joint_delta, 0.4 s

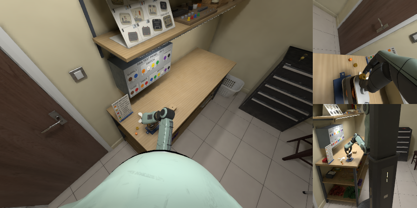R joints 3 6 101 39 -91 -96, 551 102 140, 34 2 -94, -4 100 1, 8, tips 19 37 148, 21 75 150, 8 53 83, -13 49 74. Torso joints 783. Base. Head 5 52. Camera 106 6 956, 61 5 -79, 9 -100 0

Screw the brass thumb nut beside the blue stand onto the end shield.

R468451560422604665492t503518495i503483494m500500494r500501495 B500500500 E501500
